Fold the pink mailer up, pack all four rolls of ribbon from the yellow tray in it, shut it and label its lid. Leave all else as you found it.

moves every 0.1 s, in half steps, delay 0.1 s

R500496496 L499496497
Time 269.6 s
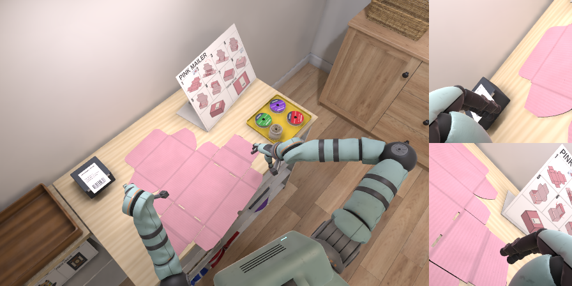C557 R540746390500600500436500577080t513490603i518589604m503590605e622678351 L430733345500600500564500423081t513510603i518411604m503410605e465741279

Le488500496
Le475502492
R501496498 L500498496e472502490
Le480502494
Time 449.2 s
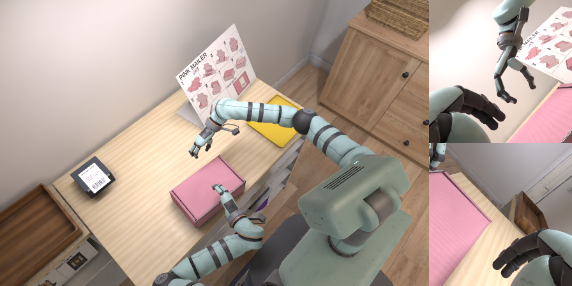C557 R484741398488599491422485439038t512513604i518564605m503565605e580703408 L495747352464575555541566437044t513486605i517429606m504429605e458724268

R579446470510500485500t500504500i500496500m500496500 L414490437504492505500t500498500i500507500e458438418
R573456471510500485500t500504500i500496500m500496500 L412488441504492505500i500510500m500505500e466432416
R559466476507500485500t500504500i500496500m500496500 L408488443505490503500i500506500m500505500e472426418
R536480485504500491500t500504500i500496500m500496500 L400486459503490502500i500505500m500505500e480422432
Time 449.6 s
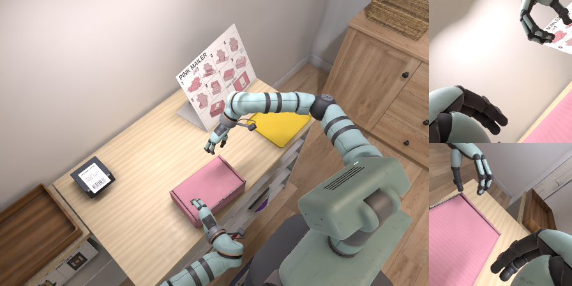C557 R500731393497600499421497439029t513518604i518559605m503560605e591693413 L476745339459572556543569442035t513483605i517436606m504435605e449708250

R516490494t500504500i500496500m500496500 L388480482502492504500t500492499i500507499m500503500e486422448
Rt500504500i500496500m500496500 L381476514501492503500t500501500i500502500e489430476
Rt500504500i500496500m500496500 L381472540500492500500t500501500m500501500e491444503
Rt500504500i500495500m500496500 L384468551500492500500e492456519
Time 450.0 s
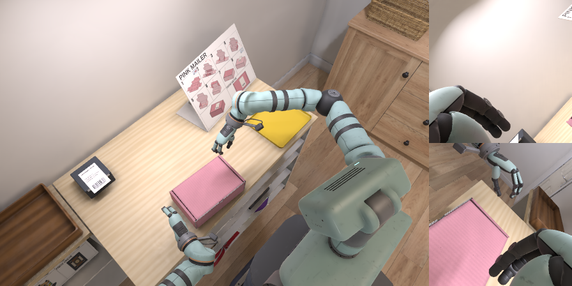C557 R503729392500600500421500439020t513522604i518554605m503556605e592692414 L450741338455571554545571446028t513480604i517441605m504438605e447693243

Rt500504500i500495500m500496500 L386468555500492500500t500501500e493468529
Rt500504500i500495500m500496500 L386468555500494500500e494474539
Rt500504500i500495500m500496500 L386470555500494500500e494480542
Rt500504500i500495500m500496500 L386470555500492500500e496488550
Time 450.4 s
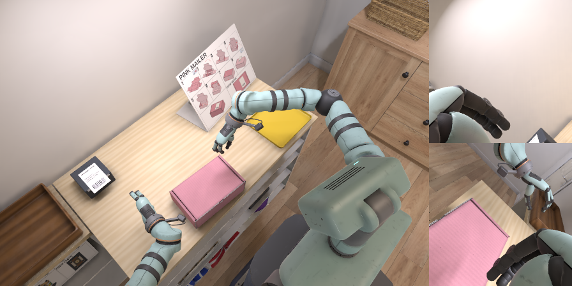C557 R503729392500600500421500439011t513526604i518548605m503551605e592692414 L423735350452571552548571448030t513482604i517439606m504439605e445686250

Rt500504500i500495500m500496500 L386470555500492500500e498492558
Rt500504500i500495500m500496500 L401472550502494501500e500496562
Rt500505500m500496500 L423476541501496503500
Rt500505500m500495500 L453484524499496502500
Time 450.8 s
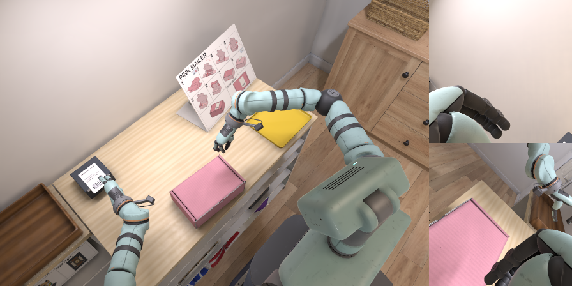C557 R503729392500600500421500439001t513531604i518543606m503546605e592692414 L399730361450571550551571451030t513482604i517439606m504439605e445685261

Rt500505500 L486492507500498500500
Rt500502499i500498499m500499500
Rt501510496i499493497m500498498
R501498498t501509497m500498499
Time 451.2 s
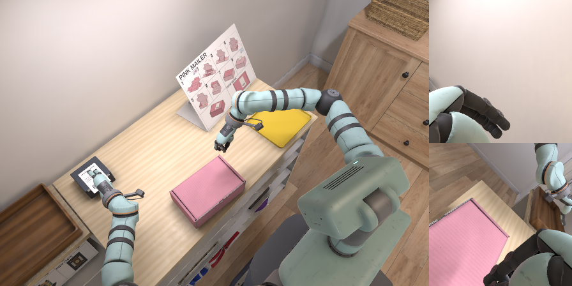C557 R503729392500600500421500439000t513534605i518542606m503543605e592692414 L395729363449571549551571451030t513482604i517439606m504439605e445685263

Rt500504499i499497499m500499500 L503498502
hold
R502498501i500497499 L503496499
hold
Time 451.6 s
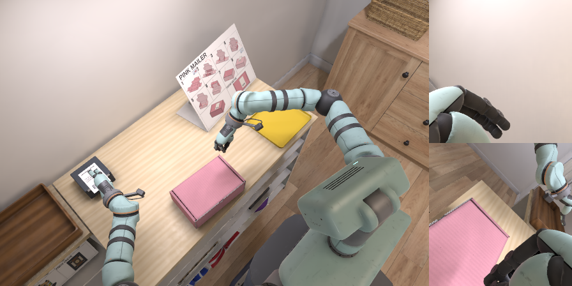C557 R503729392500600500421500439000t512535604i517542606m503542605e592692414 L395729363449571549551571451030t513482604i517439606m504439605e445685263

hold
R501498498
R501506498e496514499 L503506499e499540494
R502522501e493534503 L502526501e500600481
R500538500498500499500e493552507 L500542500498500499500e504638479
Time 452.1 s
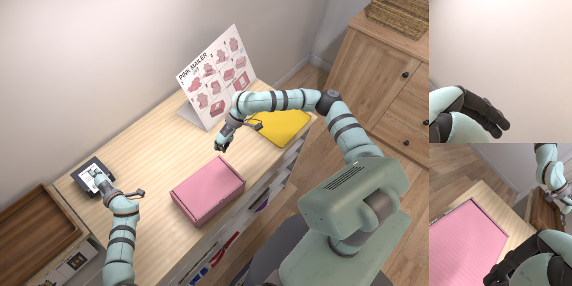C557 R503731392500600500421500439000t512535604i518542605m503542605e592696414 L396730363449571549551571451030t513482604i517439606m504439605e445695261

R500548500e492558509 L498548499e511648483
R500548500e495556508 L498548499e517646492
R503538499e496550509 L501538496e522634500
R505526496e497542512 L503522495502500504500e521618504
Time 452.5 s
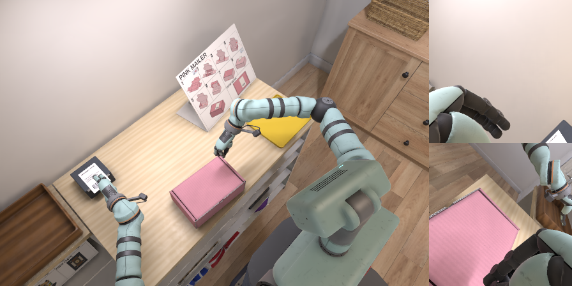C557 R503742393501600499421500439000t512535604i518542605m503542605e591708416 L395742364450572548552569450030t513482604i517439606m504439605e448726258

R505508496502500501500e496526509 Le521596511
L502494497e517556514
hold
R504496498 L504496498
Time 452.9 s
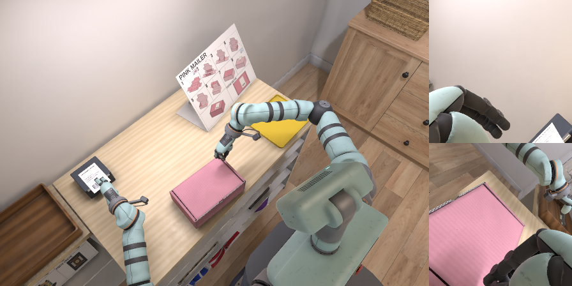C557 R503744392500600500421500439000t512535604i518542605m503542605e591711418 L395744363449571549551570450030t513482604i517439606m504439605e451738259

hold
R501500498 L501500498502500501500
L500508500507500504500
L499518502511500509500
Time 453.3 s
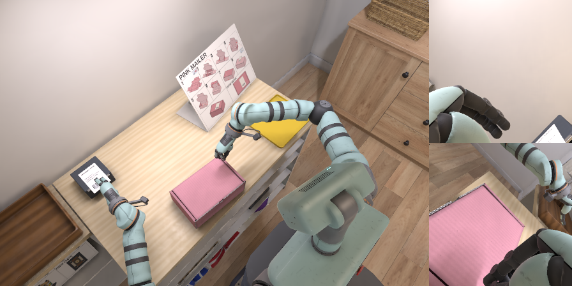C557 R503744392500600500421500439000t512535604i518542605m503542605e591711418 L395744363449570550550571451030t513482604i517439606m504439605e453740259

L496530502516500515500
L493540503521498523500
L494536506522500524500
L491524506520500520500e590572578
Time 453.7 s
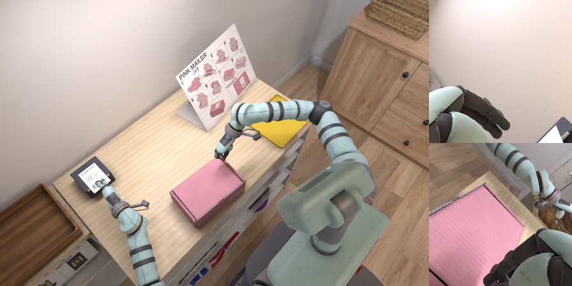C557 R503744392500600500421500439000t512535604i518542605m503542605e591711418 L393751364440556558540583462030t513482604i517439606m504439605e464755266

L488518504517498518500e614560618
L490538505e611530637
L489546517502498504500e566490619
L486524525503500502500e519468581
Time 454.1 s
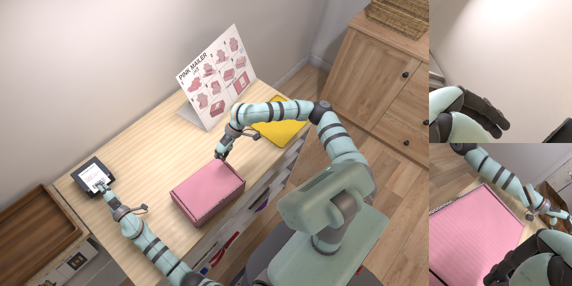C557 R503744392500600500421500439000t512535604i518542605m503542605e591711418 L390758366436544563531590470030t513482604i517439606m504439605e483761290

L484504521
L488496511
L496494502
hold
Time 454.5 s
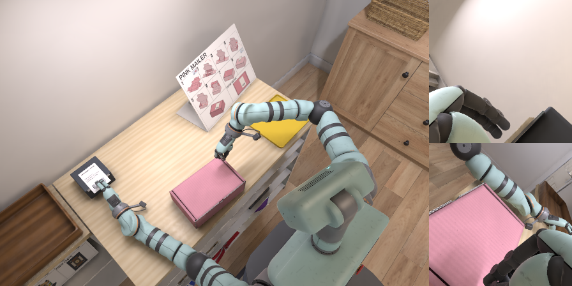C557 R503744392500600500421500439000t512535604i518542605m503542605e591711418 L386760371435542563530591471030t513482604i517439606m504439605e482757296

hold
hold
Lt500496500i500507499m500505500
Rt501503499
Lt500496500i500506500m500505500
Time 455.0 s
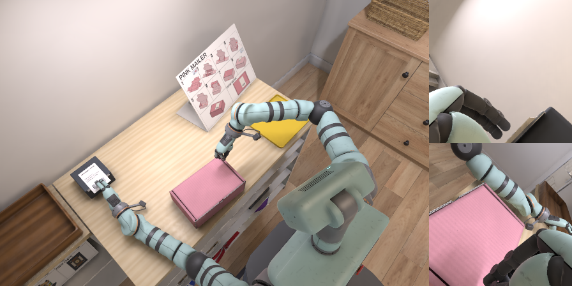C557 R503744392500600500421500439000t512535604i518542605m503542605e591711418 L386760371435542563531591471024t513480604i517444605m504443605e482757296

Lt500496500i500504500m500505500
Lt500496500i500504500m500505500
Lt500496500i500505500m500505500
Lt500496500i500505500m500505500
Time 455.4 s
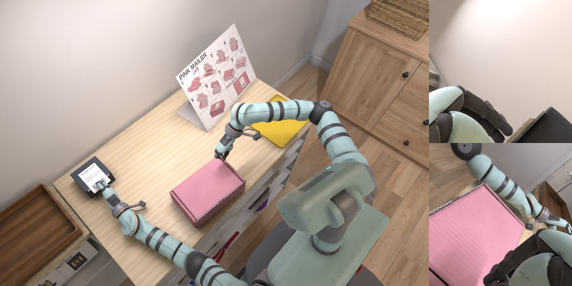C557 R503744392500600500421500439000t512535604i518542605m503542605e591711418 L386760371435542563531591471014t513475604i517449605m504448605e482757296

Lt500496500i500505500m500505500
Lt500496500i500505500m500505500
Lt500496500m500505500
Lt500496500i501500500m500500499
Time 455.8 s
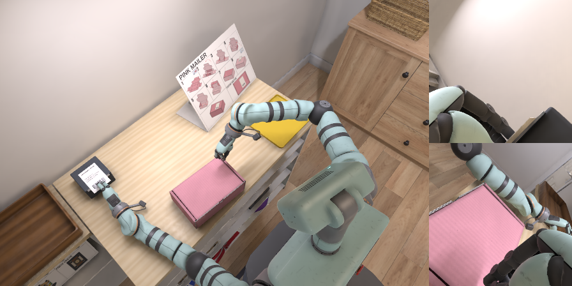C557 R503744392500600500421500439000t512535604i518542605m503542605e591711418 L386759371435542563531591471006t513471604i517453606m504453606e482757296

Ri500498499 Lt500496500i500499499m500499499
Lt499496500
Lt499496500
Lt500496500
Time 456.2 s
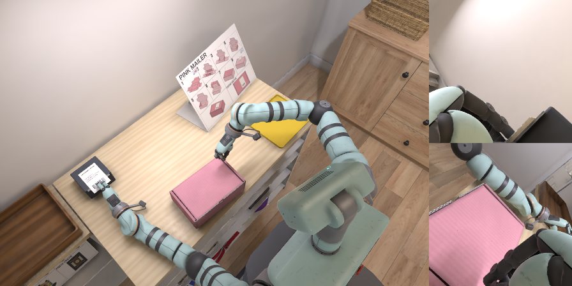C557 R503744392500600500421500439000t512535604i518542605m503542605e591711418 L386760371435542563531591471003t513467604i517452605m504452605e482757296

Ri499497499 Lt500498499i500502500m500501500
Lt501494497i500505498m500502499
Lt501490495i500508497m500504498
Lt501489496i500508497m500504498
Lt501491496
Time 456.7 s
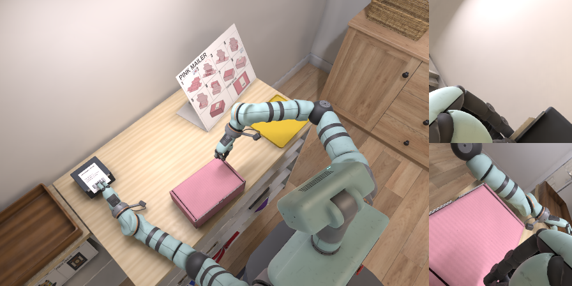C557 R503744392500600500421500439000t512535604i518543605m503542605e591711418 L386760371435542563531591471000t513464603i518453605m504452605e482757296

hold
hold
hold
hold
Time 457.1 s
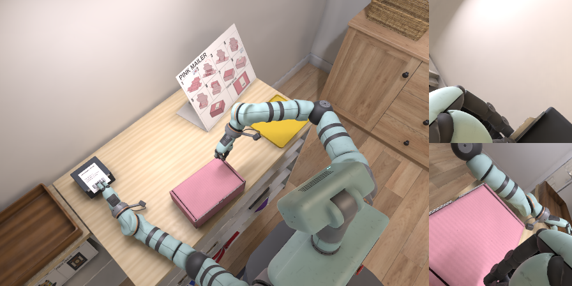C557 R503744392500600500421500439000t512535604i518543605m503542605e591711418 L386760371435542563530591471000t513463603i518453605m504452605e482757296

hold
R502496497
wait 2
R501496498 L505490492
L510480488
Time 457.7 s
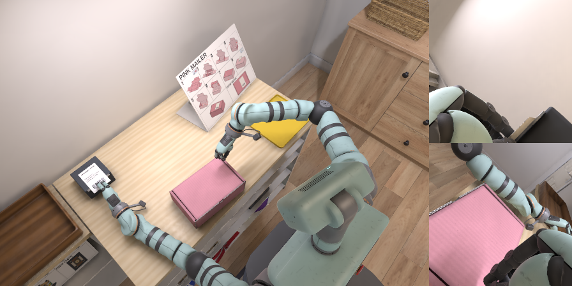C557 R503744392500600500421500439000t512535604i518543605m503542605e591711418 L386759371435542563530591471000t513463603i518453605m503452605e482757295

L518460480
L522436474
L520422477502500504500t501493497i499507497m500504498e430498395
L522426481e412472390
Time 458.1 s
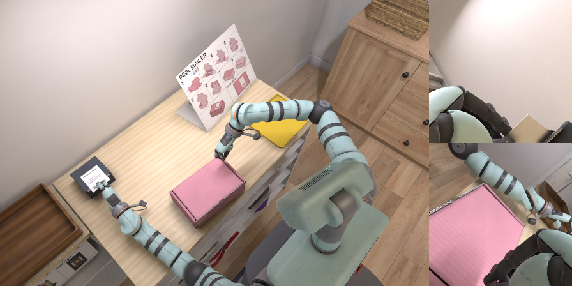C557 R504744392500600500421500439000t512535604i518543605m503542605e591710418 L389750367434542563530591471000t513462603i518454605m503453604e475760279

L536434481501502498500t501493498
L551440483499504497500
L573452490500506500500
L591470495500506500500
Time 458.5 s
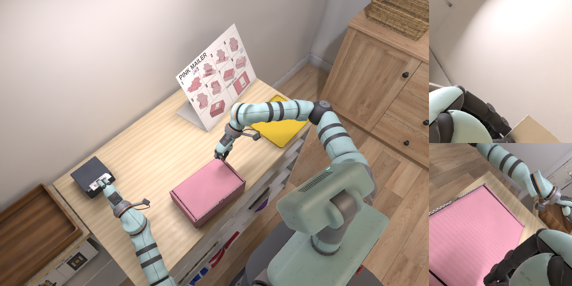C557 R503744392500600500421500439000t512535604i518543605m503542605e591711418 L399737364435542564530591471000t513463603i518454604m503454604e465755262

L598480500500506500500
L598484500
L598486500502506501500e524522492
L599488502502506501500e525522495
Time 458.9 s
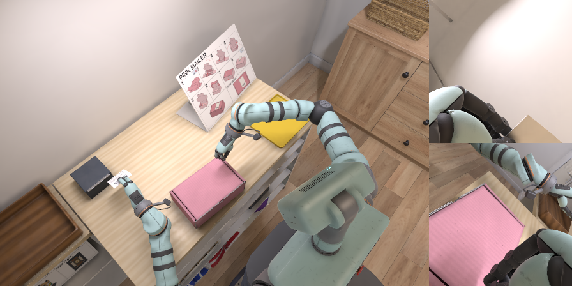C557 R503744392500600500421500439000t512535604i518543605m503542605e591711418 L420734363438543566530591470000t513463603i518454604m503454604e470760258

L597488501501506503500
L598488500501506503500
Ri500497499 L600490501500504500500
L600490501500504500500
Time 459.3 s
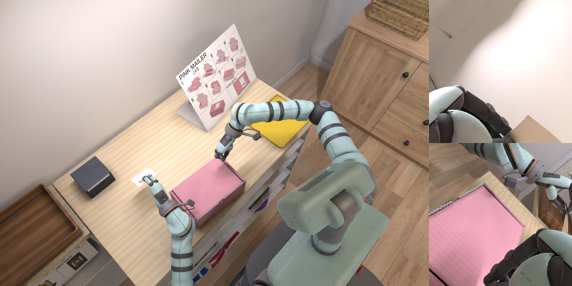C557 R503744392500600500421500439000t512535604i518543605m503542605e591711418 L442733364440542568528591468000t513463603i518454604m503454604e478766258

L598492500e545524515
L597496499502502501500e548524515
L599500498e557526516
L599502498e560524518
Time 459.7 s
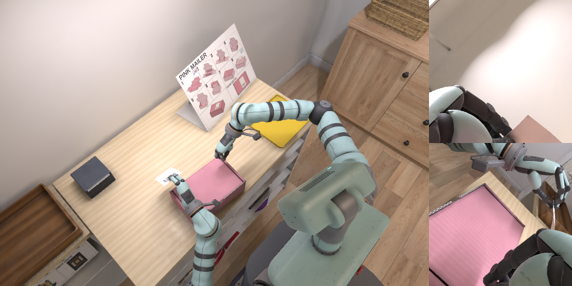C557 R503744392500600500421500439000t512535604i518542605m503542605e591711418 L464733364441542569527591468000t513463603i518454604m503454604e489772261

L598502500e558518517
L597504499e548514517
L583502497e539510513
L563502498e533506512
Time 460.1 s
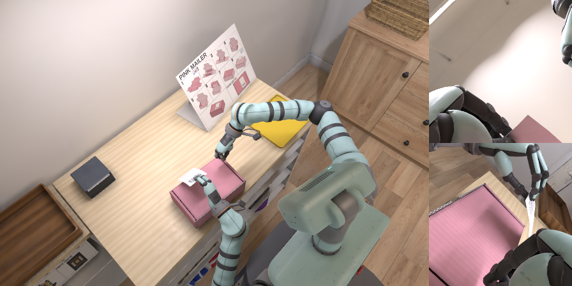C557 R503744392500600500421500439000t512535604i518542605m503542605e591711418 L486734364441542569527591468000t513463603i518454604m503454604e501776264

L536498500
hold
hold
L499498497
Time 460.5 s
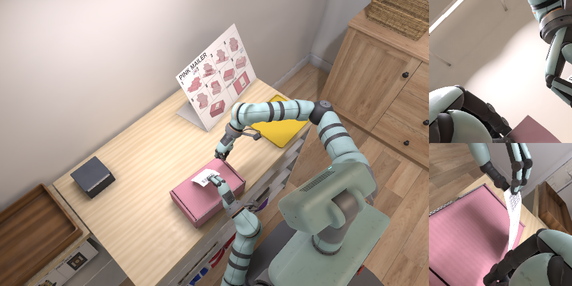C557 R503744392500600500421500439000t512535604i518542605m503542605e591711418 L493734364441542569527591468000t513463603i518454604m503454604e504776265

L499500497
L501510498
L502522497
Rt501504499i499496499 L504532493
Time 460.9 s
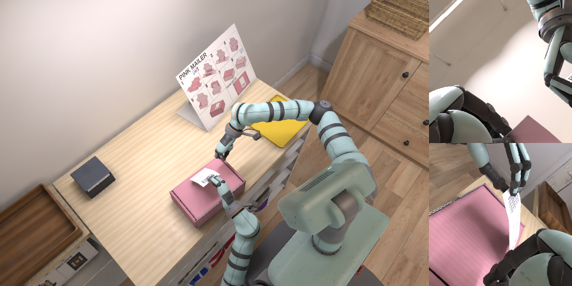C557 R503744392500600500421500439000t512535604i518542605m503542605e591711418 L493736364441542569527591468000t513463603i518454604m503454604e504776263

L508538488
L510538485
L511536483
Rt501503499i500497499 L512532486e500500478
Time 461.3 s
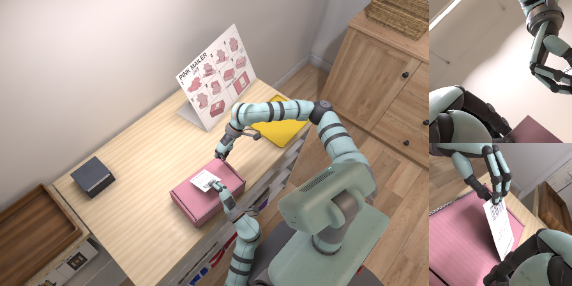C557 R503744392500600500421500439000t512535604i518542605m503542605e591711418 L494745362441542570527591468000t513463603i518454604m503454604e506777257

L508530488
L507526490
R498498496 L505518492t500493497i499508497
R485500483 L503508495
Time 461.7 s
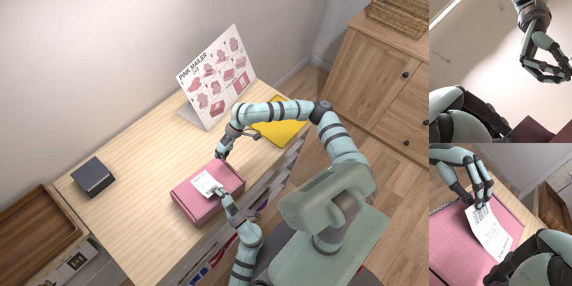C557 R503744392500600500421500439000t512535604i518542605m503542605e591711418 L496752359441542570527591468000t513463603i518454604m503454604e506777253

R469504468
R451508454i499498499 L499498497
R439510443
R437516440
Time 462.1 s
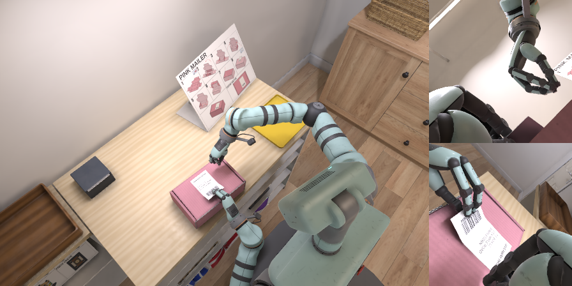C557 R495746385501600500421500438000t512534604i518541605m503542605e580712415 L496753359441542570527591468000t512463603i517455604m503454604e506777253

R440524442
R460532459i500499500
R481538478t501503499
R494532491
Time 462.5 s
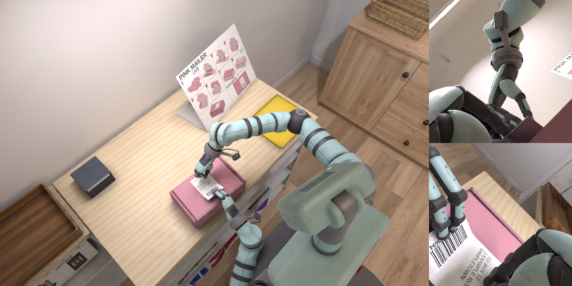C557 R484753375501600500421501438000t512534604i518541605m503542605e570717410 L496753359441542570527591468000t512463603i517455604m503454604e506777253

R499520497499498502500
R501520498t502513495i500493497m500497498
R498520499500500500500t504523489i499486493m501494497
Rt505528485i498483490m501492495
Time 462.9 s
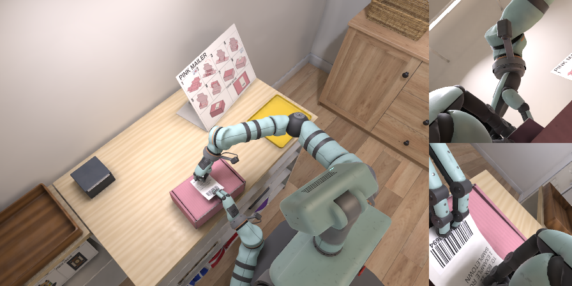C557 R484754374500600500422500438000t511534604i518540605m503541604e569718410 L497753359441541570527591468000t512464603i517455604m503454604e506777253

hold
Ri499484491 Lt501493498i500506498m500502500
Rt505523489i498485492m499495497 L498496499497500498500t500498499i500502499m500501500
Rt504518492i499488494m498497498 L497492501496500495500t500501500i500499500m500499500
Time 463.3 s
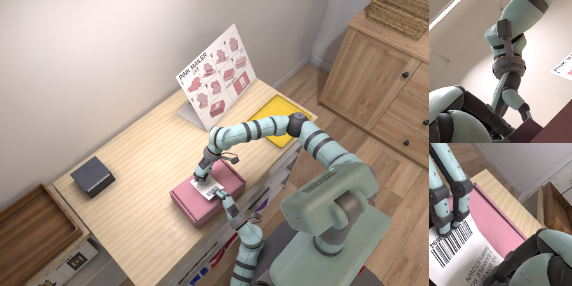C557 R484755374500600500421500438000t511536603i517538604m505540604e569718410 L497753359441542569527591468000t512464603i517455605m503454604e506777253

Rt503513495i499491496m498498499 L494490501493500493500t500501500
Rt503508498i499495498m499500500 L494488501491500492500t500502500i500498500m500497500
Rt503505499i500496498 L494486501491500492500t500503500i500497500m500497500
R498518499i500496498 L494488501491500492500t500507500i500494500m500494500
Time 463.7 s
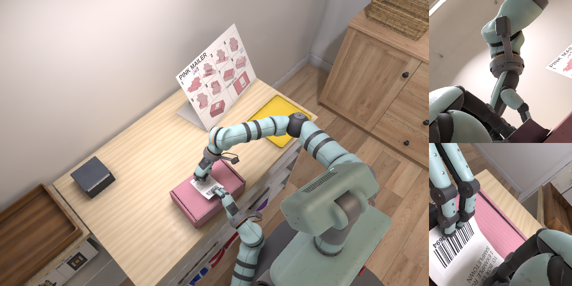C557 R484754374500600500421500438000t510536603i517539604m503541604e569718410 L496751360444549567532587463000t512466603i517454604m503452604e508777255

L497488501493500493500t500510501i500494501m500495501
L497490501494500494500t501511501i500495501m500496501
Lt501509501i501497501m500497501
L499496497498500499500t501507500i501498500
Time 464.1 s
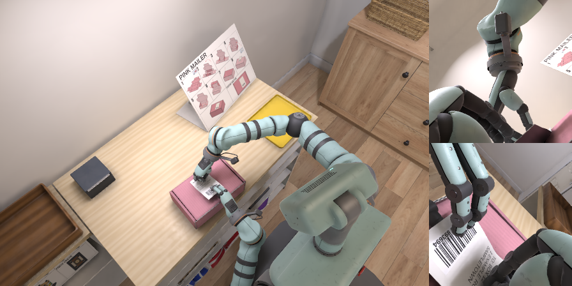C557 R483754374500600500421500438000t511535604i517540604m503541604e569718410 L496750360446555564536583458016t512476604i517447605m503447605e510778257

hold
hold
L499496497t501500500
Lt500496500
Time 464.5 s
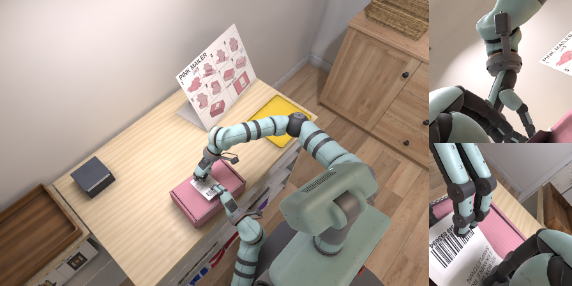C557 R483754374500600500421500438000t510535604i517540604m503541604e569718410 L496749360447556564536583458023t513481604i518446605m503445605e510778257

hold
Lt500496500
L496500499
L494500501
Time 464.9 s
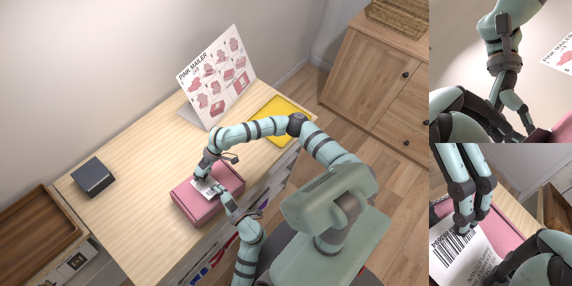C557 R483754374500600500421500438000t510535604i517540604m503541604e569718410 L496749360447556564536583458019t513477604i518446605m503445605e510778257

hold
hold
L502496494498500499500
L506496487497500498500
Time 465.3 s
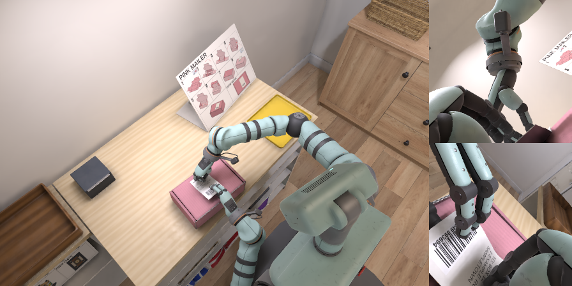C557 R483754374500600500421500438000t511535604i517540604m503541604e569718410 L496750360447556564536583458018t513476604i518446605m503445605e510778257

L512496482496500495500
L516494479494500494500
L520490473e515502488
R500516500 L524486468e512500482
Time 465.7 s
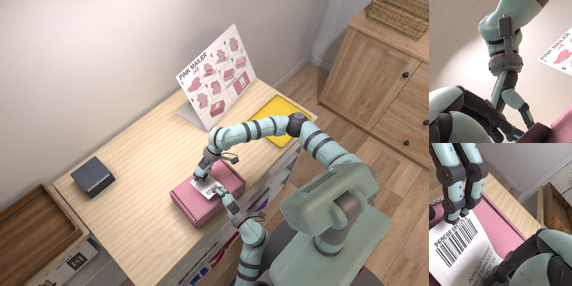C557 R483754374500600500421500438000t510536604i517540604m503541604e569718410 L499749356448560562539580455018t513476604i518446605m503445605e514778255

R501506498 L530488465503500502500e513500473
R503494495 L534490463507500504500e512498467
R516484479 L534492467507500507500
R530480465i500497499 L528496475506500506500
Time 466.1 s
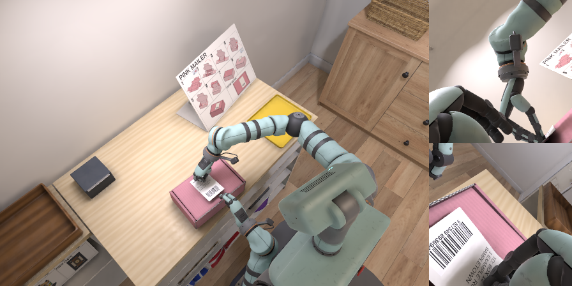C557 R484754373500600500421500438000t510535604i517540605m503542604e570717411 L506747348447557563537582457018t513476604i518446605m503445605e516778248

R528494468t503507498i500496499 L519498486
R519514479t503508497i500495498 L509498494502500501500
R509522489t503509497m501498499
R503518495t503510496i499494497
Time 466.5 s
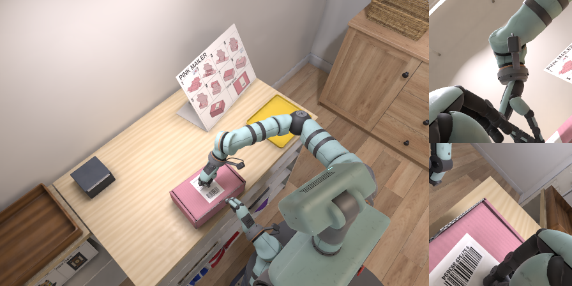C557 R489755368500600500421500438000t511536604i518540605m503542604e573718411 L509746346446554564535584459018t513476604i518446605m503445605e517778246

R502514497t503511496i499494498m501497499
R501512498t504511496
R499500497t504512495i499494497m500496498
R504488493t504513495
